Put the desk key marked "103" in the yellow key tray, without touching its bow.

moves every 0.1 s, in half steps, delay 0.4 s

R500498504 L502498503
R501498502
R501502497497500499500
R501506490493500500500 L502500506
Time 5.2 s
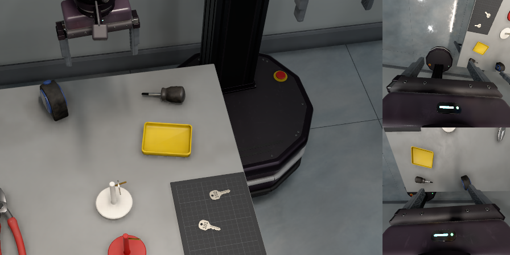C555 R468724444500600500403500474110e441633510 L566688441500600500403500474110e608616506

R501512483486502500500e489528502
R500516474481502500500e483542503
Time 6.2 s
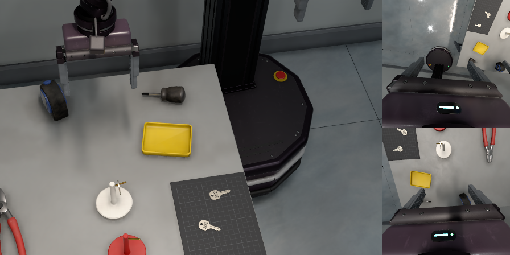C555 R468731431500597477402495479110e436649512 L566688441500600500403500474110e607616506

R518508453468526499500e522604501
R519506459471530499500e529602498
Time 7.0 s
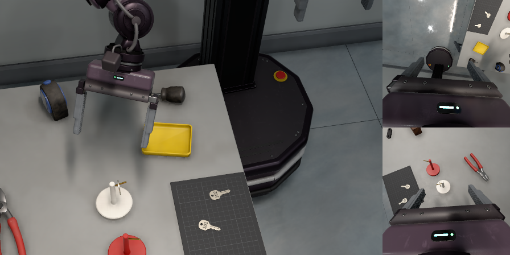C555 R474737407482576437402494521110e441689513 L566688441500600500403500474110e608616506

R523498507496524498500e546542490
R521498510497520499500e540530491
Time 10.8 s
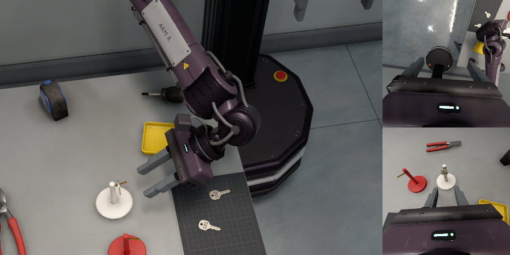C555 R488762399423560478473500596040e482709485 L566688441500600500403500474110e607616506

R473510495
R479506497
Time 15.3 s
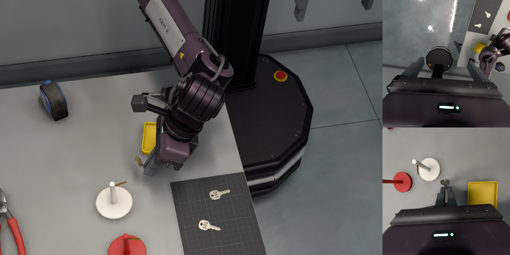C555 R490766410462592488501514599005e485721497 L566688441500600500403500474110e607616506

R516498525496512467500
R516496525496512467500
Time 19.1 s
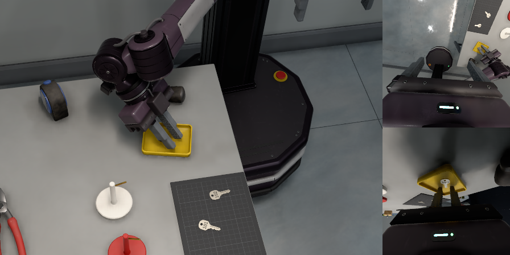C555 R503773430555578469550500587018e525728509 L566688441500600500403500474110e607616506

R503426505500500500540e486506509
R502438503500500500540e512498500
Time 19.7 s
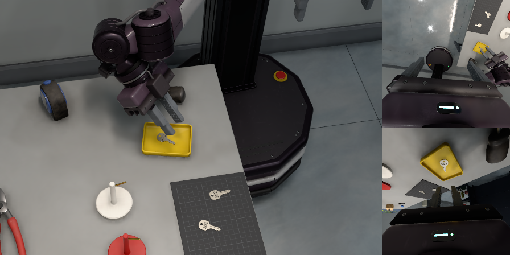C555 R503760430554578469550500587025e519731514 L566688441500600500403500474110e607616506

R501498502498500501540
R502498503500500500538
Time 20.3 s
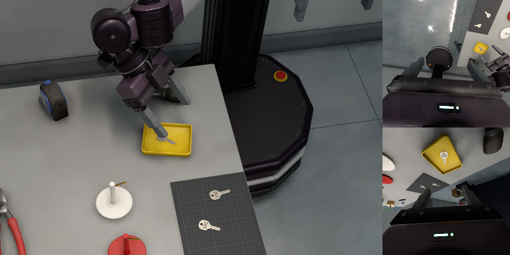C555 R503753430554578469550500587086e522730514 L566688441500600500403500474110e607616506

hold
hold
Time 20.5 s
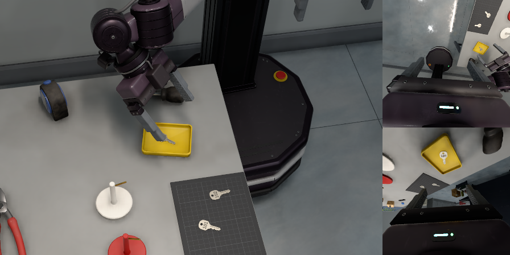C555 R503753430555578469550500587106e522730513 L566688441500600500403500474110e607616506

hold
hold
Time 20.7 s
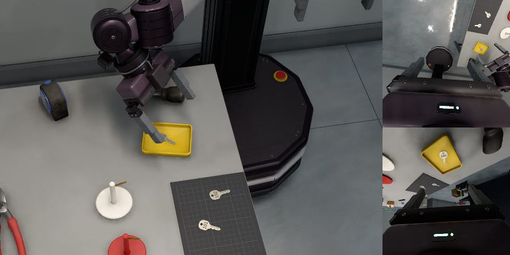C555 R503753430555578469550500587110e522730513 L566688441500600500403500474110e607616506

hold
hold
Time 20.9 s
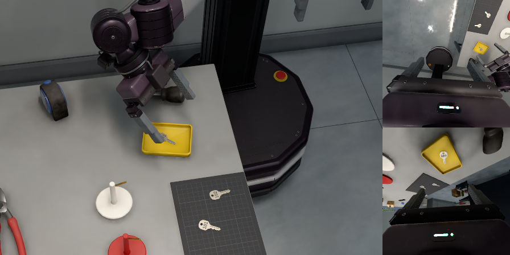C555 R503753430555578469550500587110e522730513 L566688441500600500403500474110e607616506

hold
hold
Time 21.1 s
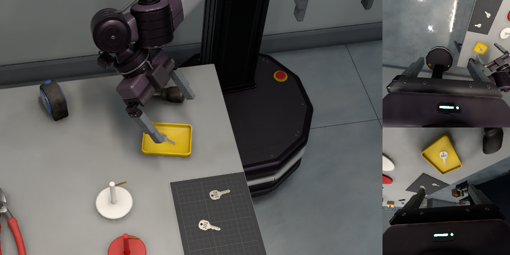C555 R503753430555578469550500587110e522730513 L566688441500600500403500474110e607616506

hold
hold
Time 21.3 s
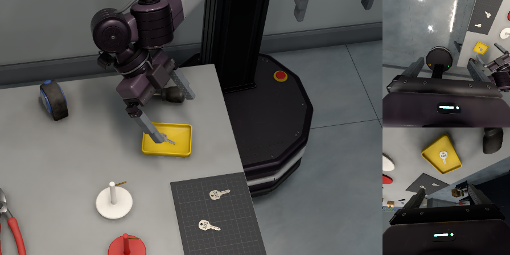C555 R503753430555578469550500587110e522730513 L566688441500600500403500474110e607616506

done
